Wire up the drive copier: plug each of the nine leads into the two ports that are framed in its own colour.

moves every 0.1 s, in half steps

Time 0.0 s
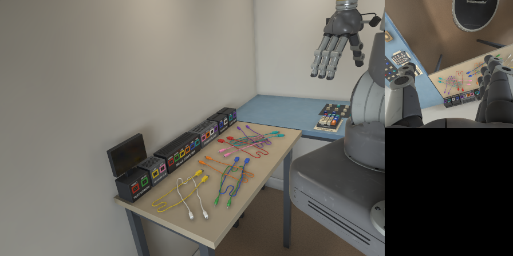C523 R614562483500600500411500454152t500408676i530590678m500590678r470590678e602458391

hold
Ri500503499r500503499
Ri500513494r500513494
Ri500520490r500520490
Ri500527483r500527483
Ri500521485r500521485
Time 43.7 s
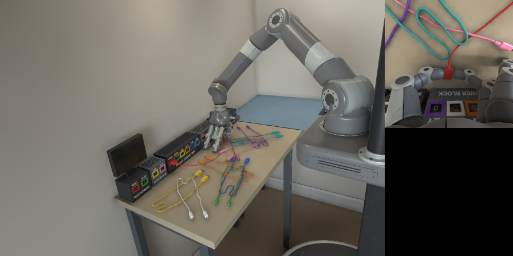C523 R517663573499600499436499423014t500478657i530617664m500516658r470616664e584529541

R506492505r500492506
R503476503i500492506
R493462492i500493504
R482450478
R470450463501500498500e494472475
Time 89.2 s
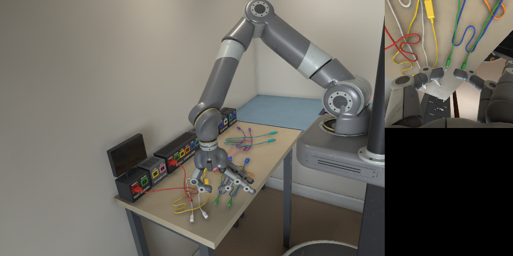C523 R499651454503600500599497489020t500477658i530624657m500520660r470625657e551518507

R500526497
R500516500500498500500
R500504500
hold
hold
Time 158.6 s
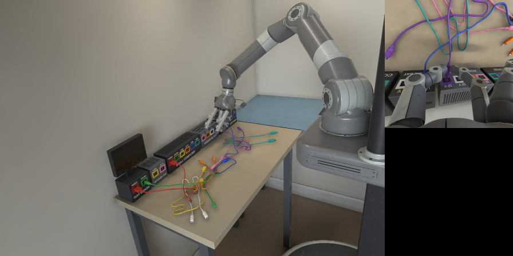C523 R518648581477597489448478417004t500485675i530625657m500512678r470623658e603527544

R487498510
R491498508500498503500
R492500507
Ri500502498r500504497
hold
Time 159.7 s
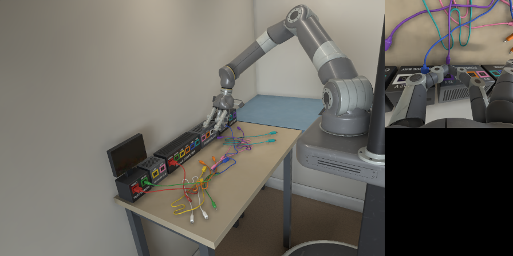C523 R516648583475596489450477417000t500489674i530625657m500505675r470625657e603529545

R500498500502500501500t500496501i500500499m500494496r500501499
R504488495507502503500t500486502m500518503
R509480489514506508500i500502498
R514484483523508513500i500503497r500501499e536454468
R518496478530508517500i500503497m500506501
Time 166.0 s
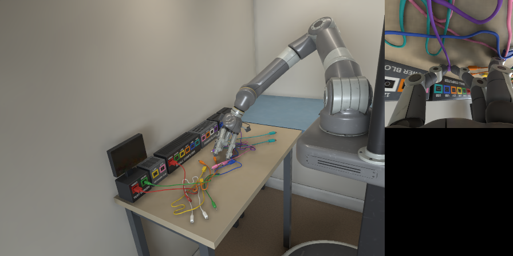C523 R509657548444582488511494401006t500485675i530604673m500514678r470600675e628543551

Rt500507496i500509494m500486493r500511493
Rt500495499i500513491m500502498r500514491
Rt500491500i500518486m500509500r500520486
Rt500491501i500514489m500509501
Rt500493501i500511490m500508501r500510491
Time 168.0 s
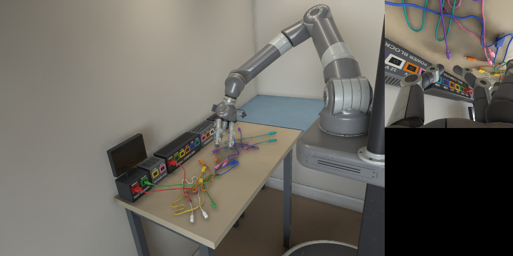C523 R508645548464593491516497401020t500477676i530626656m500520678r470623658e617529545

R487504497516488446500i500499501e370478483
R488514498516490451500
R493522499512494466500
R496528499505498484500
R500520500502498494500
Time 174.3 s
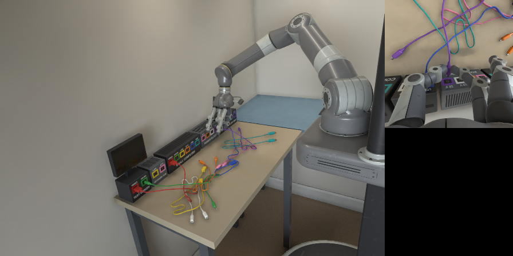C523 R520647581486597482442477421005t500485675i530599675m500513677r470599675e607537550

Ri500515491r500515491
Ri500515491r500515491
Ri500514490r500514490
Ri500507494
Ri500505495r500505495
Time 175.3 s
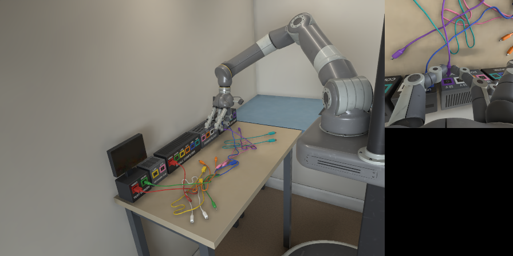C523 R520647581486597482442477421005t500485675i530627655m500513677r470618662e607537550

R486502512
R486502512
R491500508
R493498505
R493498505
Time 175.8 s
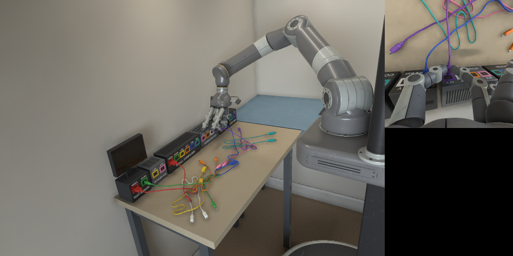C523 R517647583486597482442477421005t500485675i530626655m500513677r470618662e604539550

hold
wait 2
R499500502
hold
hold
R496500505
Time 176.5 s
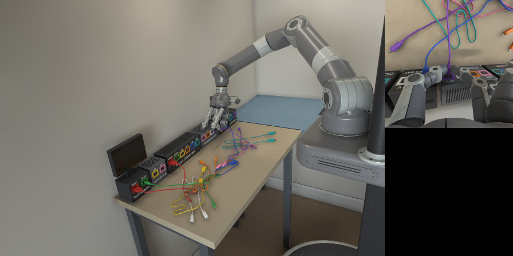C523 R516647584487597482442477421005t500485675i530626655m500513677r470618662e603539551

R492500507
R491502508
R490502510
R487502510
R486502512
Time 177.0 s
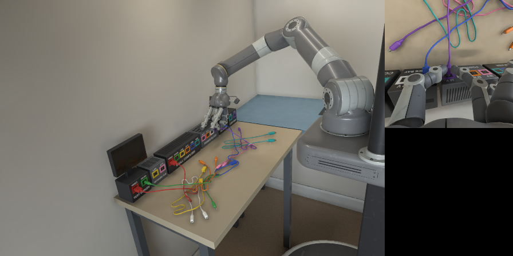C523 R515647584487597481442477422005t500485675i530626655m500513677r470618662e602540551

R484502510
hold
R487500510
R487502513
hold
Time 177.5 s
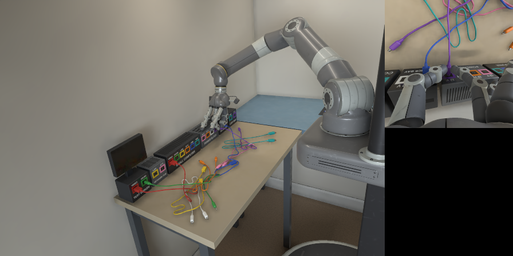C523 R515647584487597481442477422005t500485675i530626655m500513677r470618662e601540551

R487504510
R487502510
R487498510
hold
R487500510
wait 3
R493500505t500512495m500479491r500503498
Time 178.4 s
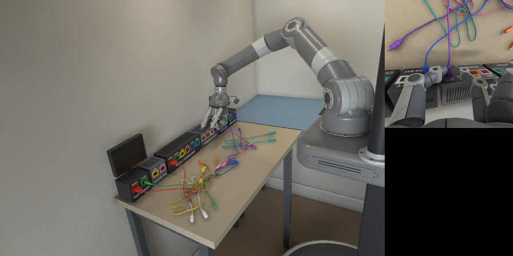C523 R515647584487597481442477422005t500485675i530626655m500513677r470618662e601540551

R499500502t500499500m500499500r500501500
R502498501t500499500m500501500
R500500500501500498500t500498500m500502500r500499501
R506504492505496497500t500497499m500502499
R513506484507492495500
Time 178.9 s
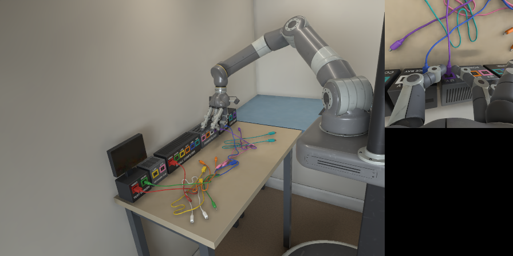C523 R516647584488598483443480420011t500482675i530626655m500516678r470619662e602538550

R516508480509490495500t500498500
R514508483509490495500
R509504489505494497500m500502501r500502498
Rt500499501i500499501r500504496
Rr500505496
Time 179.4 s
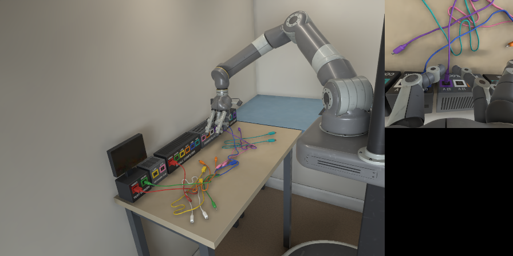C523 R519649580492599489448486416015t500479675i530626656m500518678r470618663e602534548

Rm500501500
Rt500503501i500499501m500495500r500506494
Rt500504500
Rt500505500m500495500
Rt500505500m500494500
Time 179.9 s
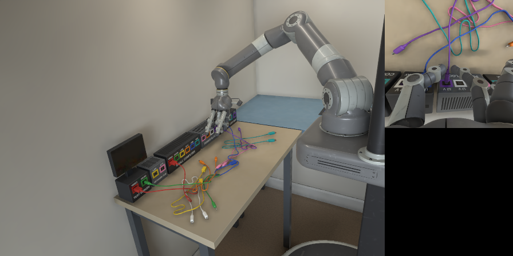C523 R519649580492599488448486416008t500482676i530625657m500514678r470620661e602534548

Rt500505500m500494500
Rt500505500m500494500
Rt500505500m500494500
Rt500501499m500493499
Rt500506497m500491496r500505496
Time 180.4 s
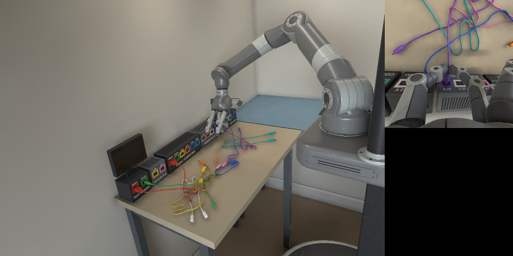C523 R519649580492599488448486416001t500485677i530625657m500509680r470619662e602534548

Rt500513494i500496504m500482491r500501499
Rt500516494i500491508m500480490r500496503
Rt500515494i500491507r500492506
Ri500492506r500494505
Ri500492506r500497502
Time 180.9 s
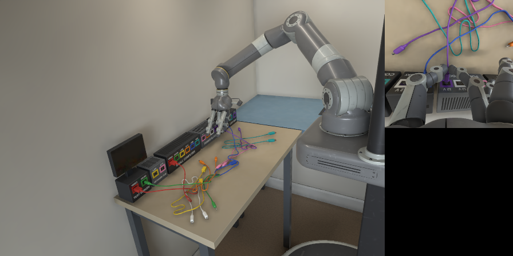C523 R519649580492599488448486416000t500486676i530615665m500508679r470610669e602534548

Ri500492505r500499501
Ri500492505
R496500502i500493504r500497502
R493498502i500493504r500498501
R490498502t500515494i500493504m500479490
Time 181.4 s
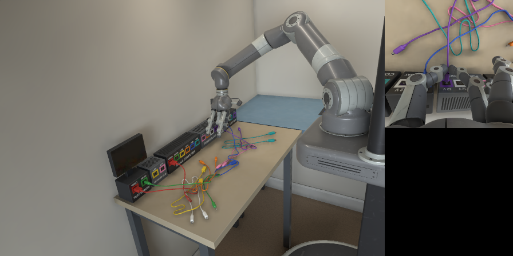C523 R519649580493599488448486416000t500486676i530604672m500508679r470607671e602535548

R488498506t500518492m500475487r500498501e495510506
R487500507t500520491i500496502m500472484r500496502
R485500509t500522490m500469482
Rt500524488m500467479r500496502
R489498501t500525487i500498500m500464477r500496502
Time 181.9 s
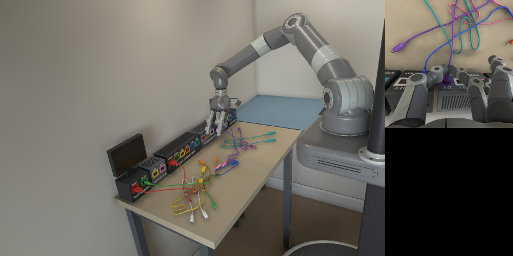C523 R518649581493599488447486416000t500487676i530598675m500507678r470603673e601536549

R490496502r500496502
R492496504i500498501r500496502
R492498504r500497501
R492500507r500497501
R492502507r500497501
R492502504
R490500502
R490498502
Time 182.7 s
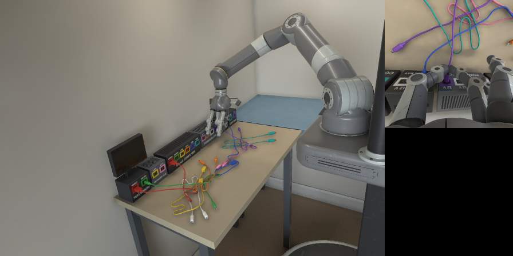C523 R518649581493599488447486416000t500488676i530595677m500506678r470595676e601536549

hold
R492498504
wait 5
R496500502t500522489i500503498m500468481r500502499
R500500500t500509495i500514492m500486491r500514493
R502498501t500494499i500520489m500507498r500521488
R502496501500498500500t500489500i500521487m500514500r500516490
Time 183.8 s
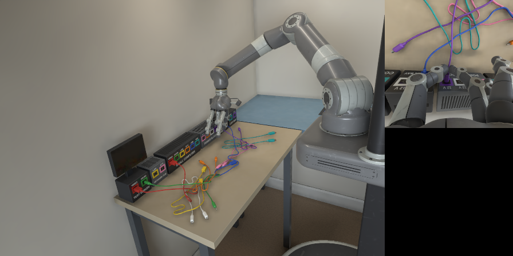C523 R518649581493599488448486416000t500487675i530608670m500509677r470608670e601535549

R501486498t500488501i500515489m500515501r500514489
R502476494500502500500i500507494m500510501r500511491
R501474480502508501500t500497500i500505495m500503500
R496478466504514501500i500504496
R490490446506524502500m500499500
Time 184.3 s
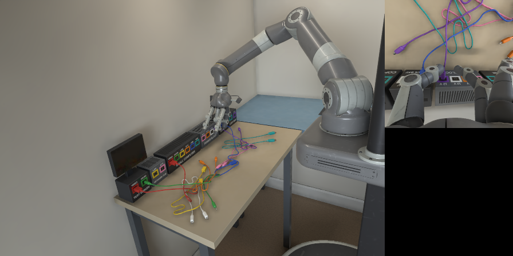C523 R518643577491599490443487419022t500476676i530620661m500522678r470624658e603530546

R484498428507532503500i500505496
R479502414510538503500i500505496e467432445
R478504406512542502500i500504496e439418420
R475502403513542500500e433428415
R475502403513542500500i500502498e436444420
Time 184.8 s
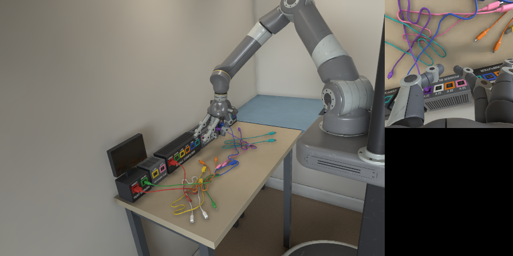C523 R512644553489599505418493444021t500477676i530622659m500521678r470624657e592511528

R477502404511544499500i500504496
R474502405511544499500
R473504409511540499500
R481512425508534496500
R486520445505526497500
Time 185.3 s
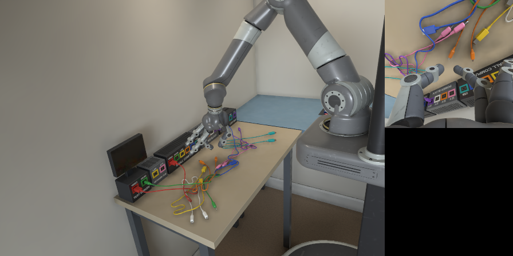C523 R506646529495598519402499479021t500477676i530622659m500521678r470624657e574503508

R491528467504516498500
R497528485
R499516494
hold
R500500500
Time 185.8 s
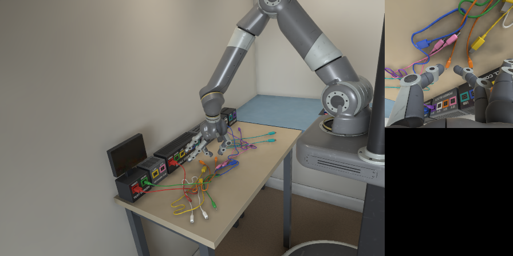C523 R505651524497598521401500486021t500477676i530622659m500521678r470624657e568506506

hold
hold
R502502501
R500510503500498500500
R499522504500496500500
R498526506500496500500
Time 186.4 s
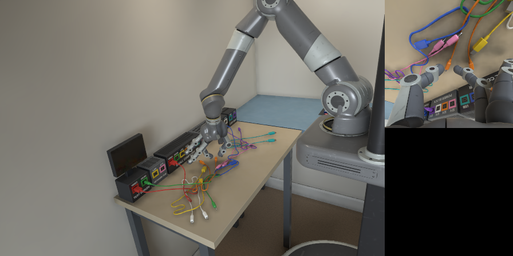C523 R504654525497598521401500484021t500477676i530622659m500521678r470624657e566507508

R499524507500496500500
R501522506
R499518504
R500510503
hold
Rt500500501
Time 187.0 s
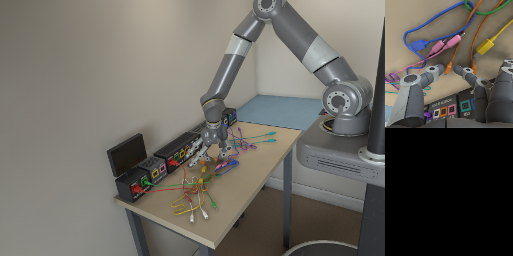C523 R504658526497598521402500482021t500477675i530622659m500521678r470624657e563510509

Rt500502500i500502498m500495499r500499501
Rt500507498i500499501m500488496r500494505
R499504502t500499501i500505496m500501501r500501499
Ri500505496r500502498
R499506502t500496502i500503497
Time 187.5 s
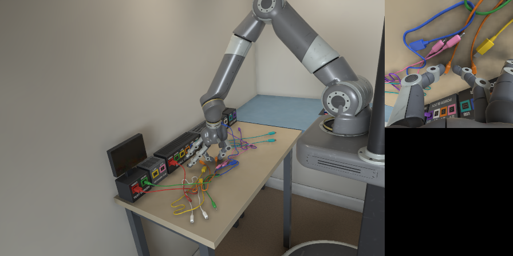C523 R504658526497598521402500482017t500479675i530624658m500519678r470624658e563510509

R500508500
R502510501t500496501
Rt500496502m500503501
Rt500495502m500504501
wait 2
Rt500502501m500497500
Rt500503501m500496500
Rt500503501
Rt500504500m500496500
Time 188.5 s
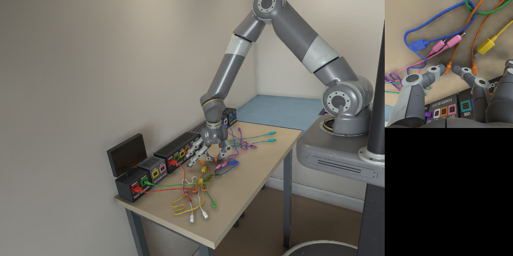C523 R505658526497598521402501483012t500481675i530624657m500517678r470624657e563510509

R497510500m500496500
Rt500504500m500496500
Rt500503499m500494498
R497506500t500513495i500495505m500480491r500495505
R498494496t500522490i500493506m500468482r500493506
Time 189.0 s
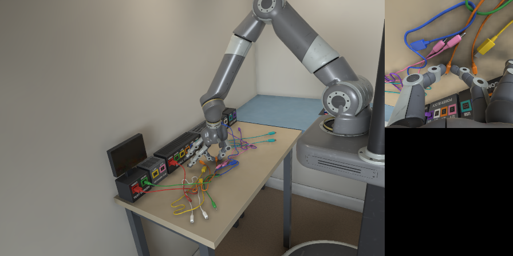C523 R505658526497598521402501483007t500482675i530623658m500512677r470624658e563510509

R499476494t500525488i500493506m500466480r500493506
R501456493t500524488i500492506m500469482r500492506
R504446495499498502500t500516492i500492506m500477487r500492506
R505450507499494502500t500511495i500492506m500484492r500492506
R506464521499486504500t500498502i500509492m500501502r500509492
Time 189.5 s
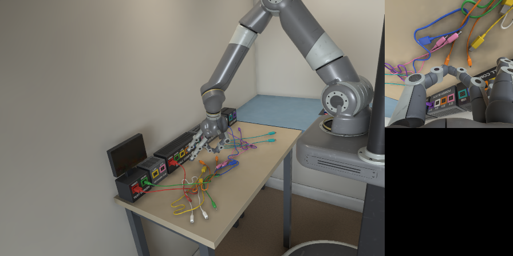C523 R505647525495598520402499480000t500488673i530611668m500505674r470611668e571503506

R513480541498474506500t500505498i500506495m500491496r500506495e548490523
R519492556497466510500t500515494i500500499m500478489r500499500
R520496565494462511500t500502502i500507494m500501503r500507494e559502542
R519496566494460511500t500501502e558508546
R519498566494458511500t500503501i500508494e561516552
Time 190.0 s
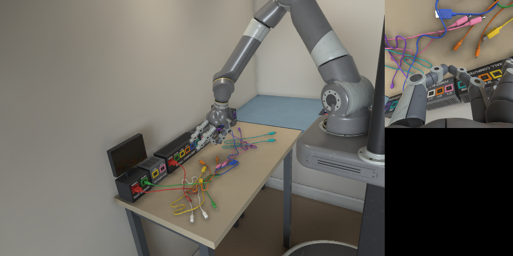C523 R509644540481597513414490450000t500487676i530621659m500508678r470621659e586503515

R520500565494460511500t500503498i500502498m500496498r500502498e568526562
R513498541495476506500t500509496i500496504m500487494r500497503
R504500514t500504498i500493506m500494498r500493506
Ri500492506r500493506
Ri500494505r500492506
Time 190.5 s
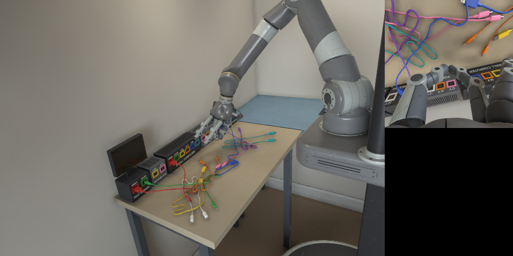C523 R511644549475597506426484435000t500488676i530618663m500507678r470618662e595507524

Rt500503499i500494504m500496498r500492506
R497498497500498500500t500502499i500494504
R485488490499494494500t500498499i500499500m500502499r500501499
R471476485499490489500t500491500i500509493m500511500r500509493
R452462477498486483500t500488500i500513490m500515501r500513490
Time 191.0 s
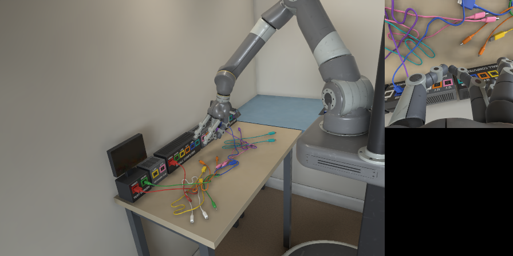C523 R508641547479598504428487432002t500485675i530614665m500510677r470615665e593507524

R440450467496482479500m500513501r500510492
R436448464496480476500
R441452468498480478500i500502498m500502500
R453464475500486484500t500499500
R470476483500490490500
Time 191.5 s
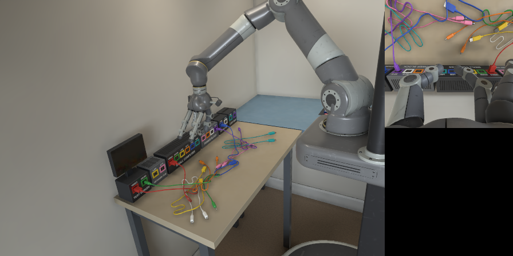C523 R493628539497600500439498421024t500475676i530624657m500522678r470624657e579510522

R488488493499496494500
hold
R500500500500500500500
hold
hold
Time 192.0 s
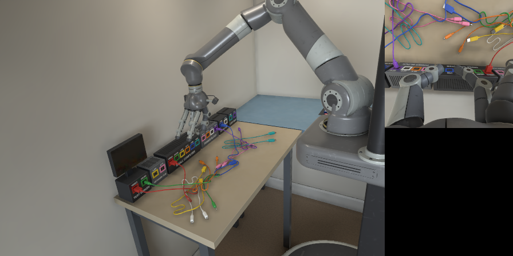C523 R491627537500600500441500420024t500475676i530625657m500522678r470624657e577511521

hold
R509510495503512503500t500501500m500498499
R517520485505528504500t500504499i500498502m500493498r500498502
R526532474507542508500t500501500i500501500m500499500r500501500
R534540468510554510500t500501500
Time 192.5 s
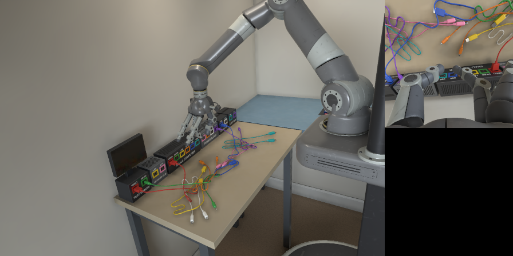C523 R496633534496600505422500437019t500477676i530625656m500519678r470625657e578507518

R536542468512558507500e486466440
R535540469513556506500
R531542468513552506500
R530548473512548504500
R523548478510540503500
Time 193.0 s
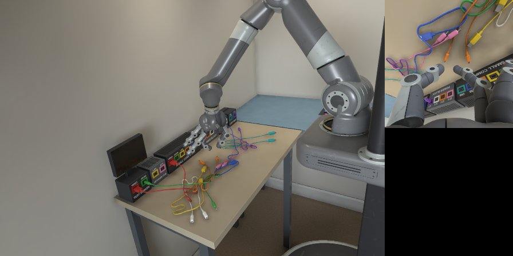C523 R505645526497598519402500483020t500477676i530623658m500521678r470624658e571502504

R513544487506524502500
R505532497503510500500
R503516500
hold
hold
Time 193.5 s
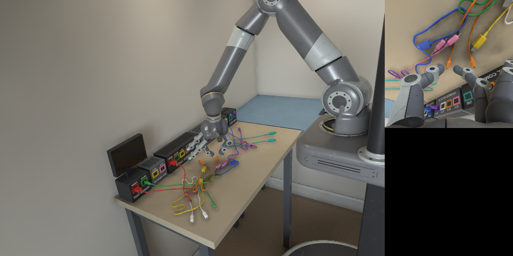C523 R506651525498598521400500491020t500477676i530623658m500521678r470624658e566504502

hold
hold
R512496502
R525492504
R534490509
R535488510
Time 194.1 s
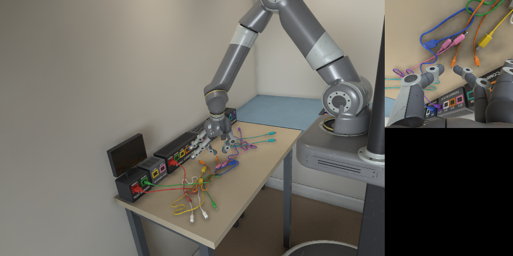C523 R510649526498598521400500490020t500477676i530623658m500521678r470624658e569502501

R532490508
R523494506
R513496503
hold
hold
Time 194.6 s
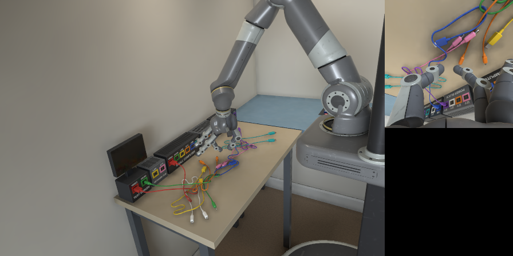C523 R516648527498598521400500490020t500477676i530623658m500521678r470624658e573499500

hold
hold
R487510500
R474520497
R467524496
R465524495
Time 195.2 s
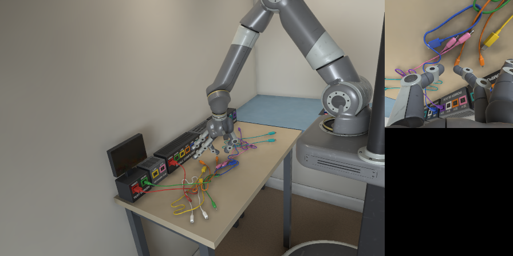C523 R511651527498598521400500490020t500477676i530623658m500521678r470624658e568503502

R470526496
R474528500
R483526502
R495522503
R502512501
